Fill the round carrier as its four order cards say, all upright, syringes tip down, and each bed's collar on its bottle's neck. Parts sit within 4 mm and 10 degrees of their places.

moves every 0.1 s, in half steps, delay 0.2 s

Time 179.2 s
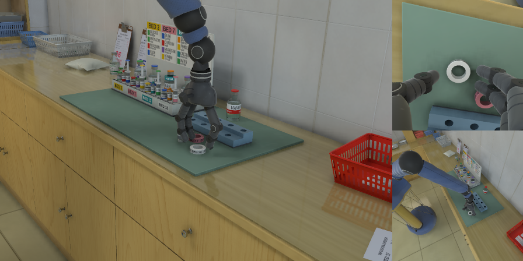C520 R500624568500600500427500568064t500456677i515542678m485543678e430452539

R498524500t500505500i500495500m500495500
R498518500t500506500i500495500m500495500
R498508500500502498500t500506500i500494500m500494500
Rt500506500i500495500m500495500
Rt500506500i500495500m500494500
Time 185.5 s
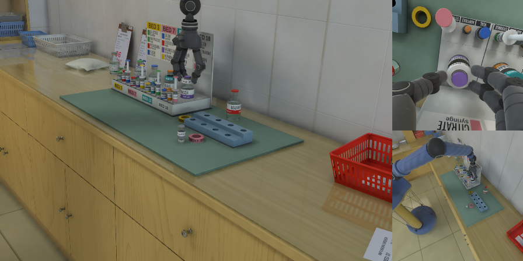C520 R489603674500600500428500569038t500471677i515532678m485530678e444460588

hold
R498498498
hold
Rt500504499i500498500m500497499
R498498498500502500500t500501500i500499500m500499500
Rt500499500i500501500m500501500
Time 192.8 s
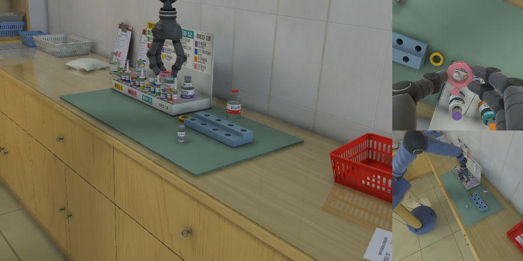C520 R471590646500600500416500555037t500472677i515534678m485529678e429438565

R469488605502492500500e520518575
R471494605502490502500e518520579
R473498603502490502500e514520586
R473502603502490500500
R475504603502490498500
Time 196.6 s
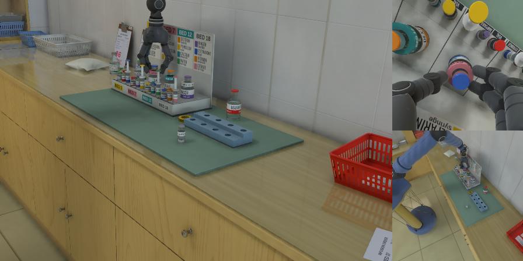C520 R454605718500600500407500536037t500472676i515534678m485529678e433453629

Rt500498500i500502500m500502500
Rt500497500i500503500m500503500
R496494498t500496500i500504500m500504500
R492484494t500486500i500511500m500511500
R488470486500498500500i500508500
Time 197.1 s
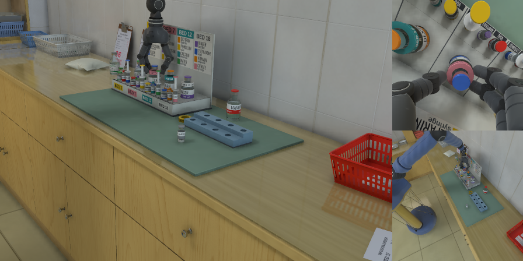C520 R454606718500600500406500535041t500470677i515536678m485531678e433453629

R489448468500494500500i500503500
R493430450500488500500i500499500
R506426432500484500500i500498500
R520432419498482500500
R531444409498480500500e492464428
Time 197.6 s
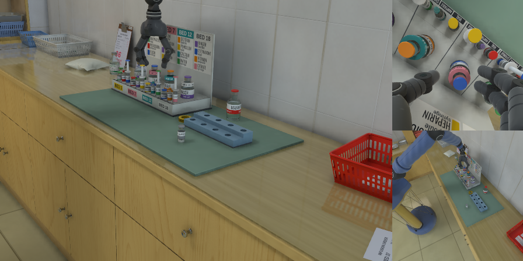C520 R452596712500600500405500530064t500457677i515544678m485542678e432446619

R535456405498480500500e490468430
R539468401498478500500e492476430
R541478399498478500500e492482434
R541486397498478500500
R543494397498478498500
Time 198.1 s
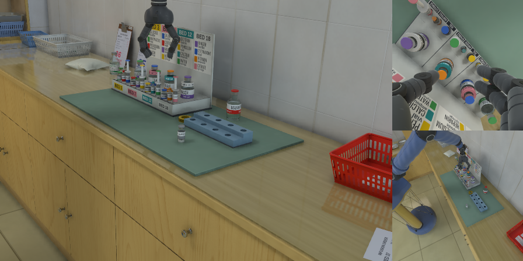C520 R459583690500600501401500514064t500456677i515543678m485542678e429436596

R543506399498478498500
R543516401498478500500
R543528407498478500500e503506474
R542542413498478498500
R540562425498478498500
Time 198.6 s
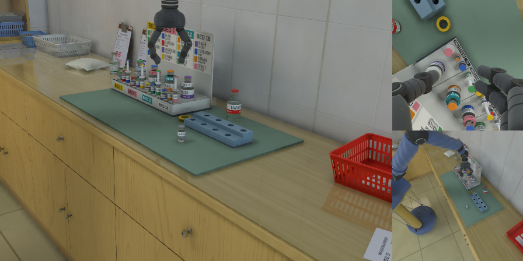C520 R472584660500600501401500490064t500456677i515543678m485542678e426433578

R536578439498478498500
R531590453498480498500
R527594465500482498500
R521594475500484498500e545566519
R517586482500488498500e541564521
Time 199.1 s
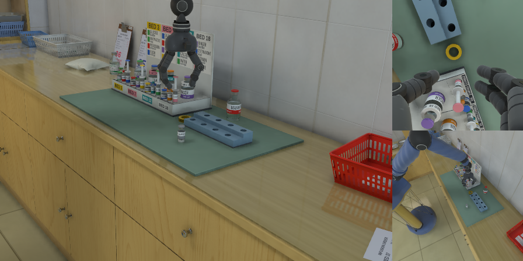C520 R483603642500600500405500469064t500456677i515543678m485542678e432440575

R510560490500492498500
R504532494
R500510498500498498500
hold
hold
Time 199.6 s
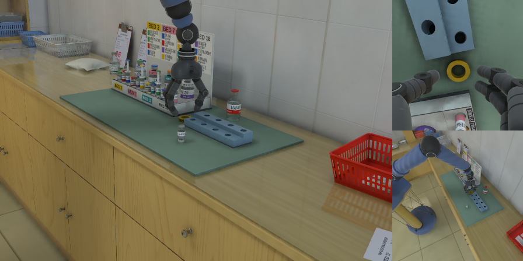C520 R488623638500600500408500460064t500456677i515543678m485542678e440452579

hold
R498498498
hold
hold
R496496500
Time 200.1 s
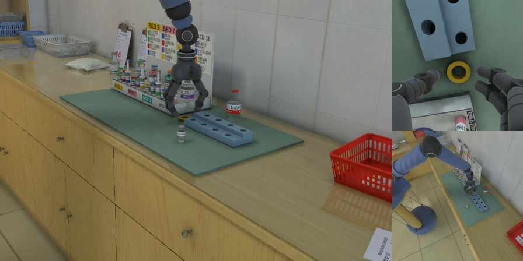C520 R488623638500600500409500459064t500456677i515543678m485542678e440453579

hold
hold
hold
R498512498t500505500i500495500m500495500
R498526496
R498526496t500505500i500495500m500495500
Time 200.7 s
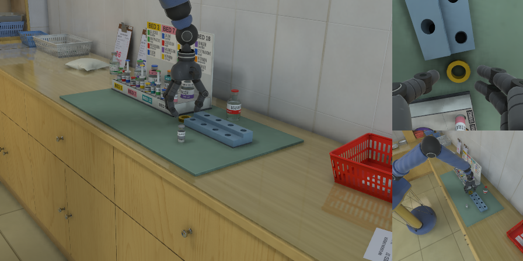C520 R488624638500600500409500459063t500456677i515543678m485542678e440453579

R500516496t500505500i500495500m500495500
R498504498t500505500i500495500m500495500
R498502498t500505500i500495500m500495500
Rt500505500i500495500m500495500
Rt500505500i500495500m500495500
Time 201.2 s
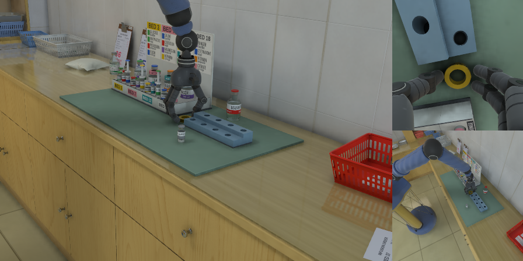C520 R487629637500600499409499459049t500465677i515537678m485536678e442457579

Rt500505500
Rt500505500i500494500m500494500
Rt500505500i500494500
R500500498t500500499i500499500
Rt500499500
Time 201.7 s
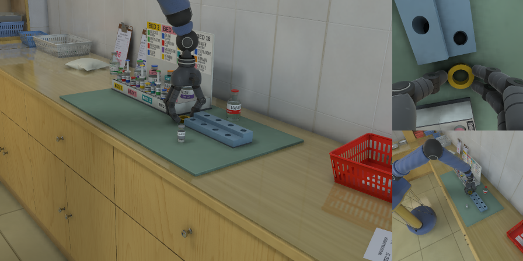C520 R487629637499600499409499459041t500472677i515534679m485536679e442457579

R500498498t500503499i500497499m500498499
R498494498t500507499i500495499m500496499
R496486498i500495499
R494476498m500496499
R490466498502504500500
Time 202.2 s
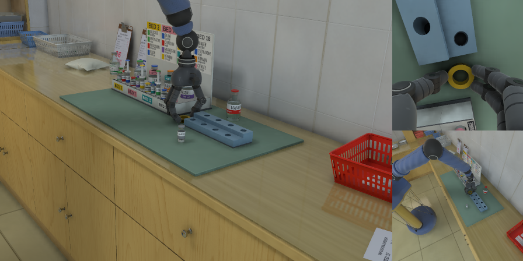C520 R488628637500600500409499459039t500473677i515533678m485534678e442457579

R474450497502508500500t500504499i500496499m500497499
R458434497500512500500
R444422502500516500500
R432418508500518500500e464448485
R428420516500518502500t500505498e464450489
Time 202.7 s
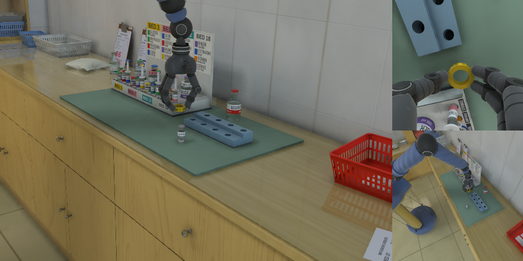C520 R481616637500600500406500466038t500473677i515533678m485534678e437448575

R425424528500518502500t500506498i500495499m500496499
R429432544500520502500
R434440560500520502500
R440452576500520502500
R447462589500518502500e507504546
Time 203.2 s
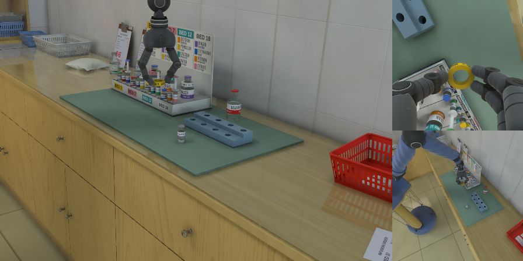C520 R464597644501600500402501482038t500473677i515533678m485534678e426433571

R455470597500518502500e512510558
R461478601500518502500e518516565
R465484603502516502500e520522571
R467488603502516502500e516522576
R473492603502518500500
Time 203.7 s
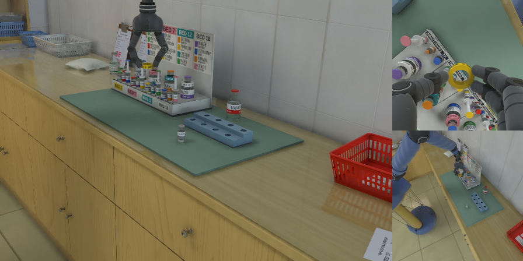C520 R450588671500600499400500501038t500473677i515533678m485534678e426432583

R475494605502516500500
R475498605502516500500
R475500605502516500500e497522594
R475504605502516500500e493522596
R475506605502516500500e491526596
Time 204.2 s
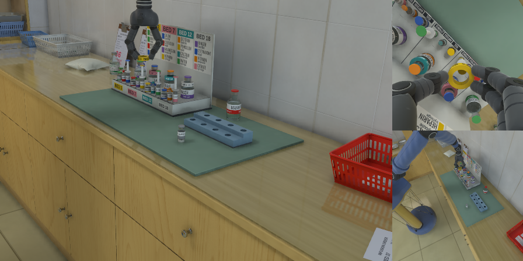C520 R444587700500600499402500518038t500473677i515533678m485534678e428437607

R477510603502514500500e489530594
R477512599502514500500
R477514589502512500500e504548574
R480514575504510500500e510552558
R487512550504506500500e505536540
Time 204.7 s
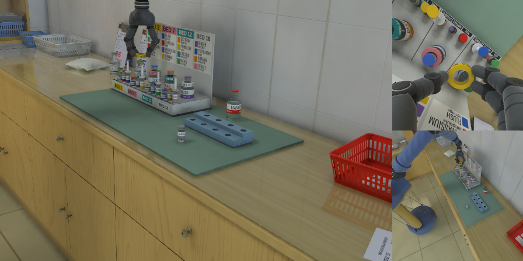C520 R439590727500600499405500531038t500473677i515533678m485534678e424442633

R491506526502504500500t500505499i500496499
R494498510m500497500
Rt500504499
hold
hold
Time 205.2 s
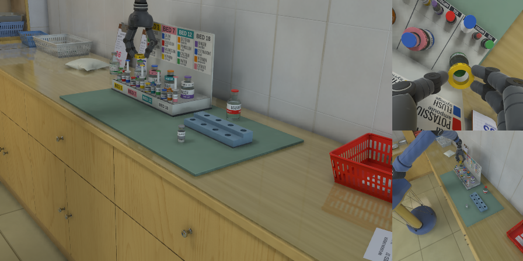C520 R436593740500600499407500536038t500473677i515533678m485534678e424449643

R500504496
R502510494
R500512494
R498512496
R498518498
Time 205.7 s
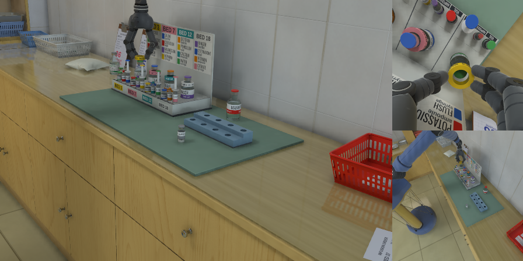C520 R436595739500600500407500536038t500473677i515533678m485534678e425450643

R498524498
R498528498
R498530498
R498524498
R498514498
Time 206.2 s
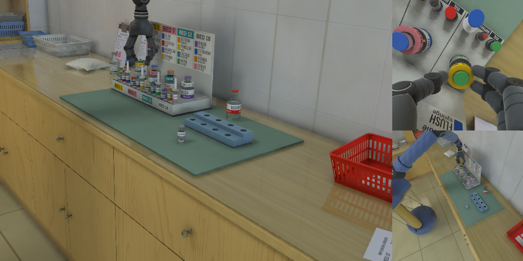C520 R436602739500600499407500536038t500473677i515533678m485534678e426453645

hold
R498500496
Rt500505498
R498500498t500506498m500496499
Rt500504499i500497500m500497500
R498498498500498498500t500501500i500499500m500499500
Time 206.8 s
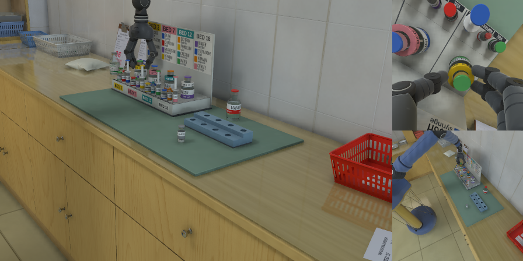C520 R436605739500600500407500536038t500473677i515533678m485534678e427455646

Rt500499500i500501500m500501500
R498500498500498500500t500498500i500502500m500502500
Rt500496500i500503500m500503500
R498496498t500495500i500504500m500504500
R496492498t500485500i500511500m500511500
R494484496500502500500t500485500m500509500
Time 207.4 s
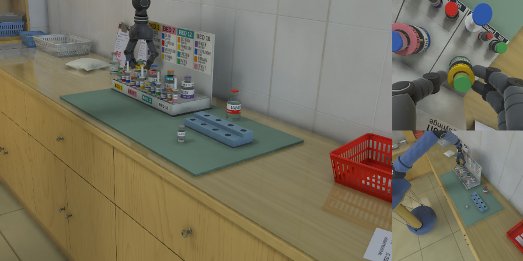C520 R437606739500600500406500535043t500471677i515535678m485536679e427456646

R490474494i500506500m500504500
R479458481
R463444467
R447438454
R436440446500502500500
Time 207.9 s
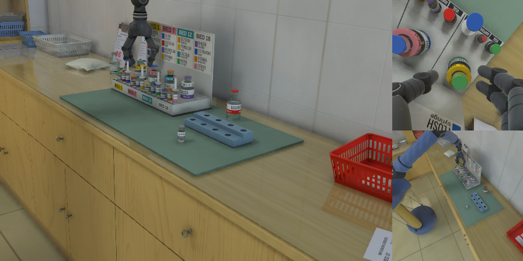C520 R435601737500600500407500535068t500454677i515545678m485545679e426452643

R428444440
R424448436
R422452434
R424456434
R430464438
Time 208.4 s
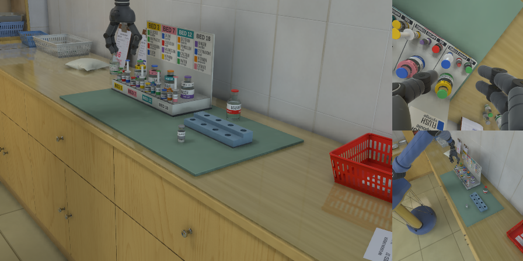C520 R417586723500600501407500536068t500454677i515545678m485545679e427442626

R440470446
R457480463
R475488479
R488494492
R494496498
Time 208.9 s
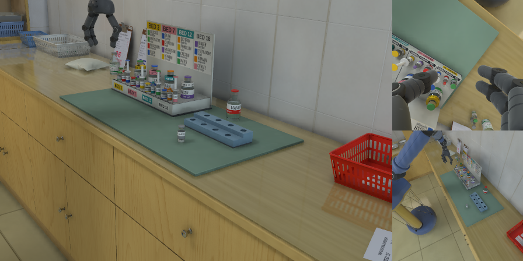C520 R402578708501600501407500536068t500454677i515545678m485545679e426437614

hold
hold
hold
hold
hold
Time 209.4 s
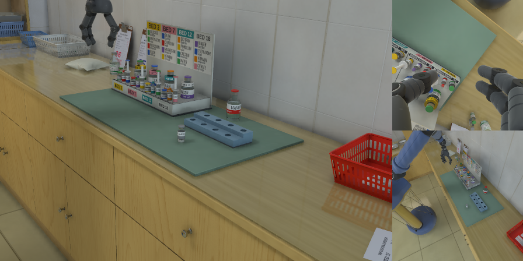C520 R400577707500600500407500536068t500454677i515545678m485545679e426436614

hold
hold
hold
hold
hold
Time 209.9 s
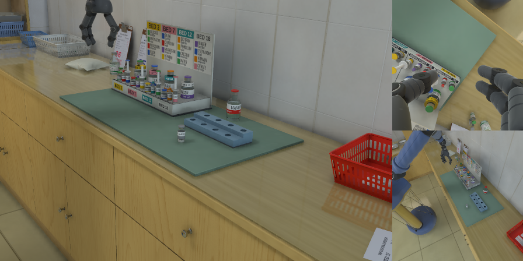C520 R400577707500600500407500536068t500454677i515545678m485545679e426436614

done
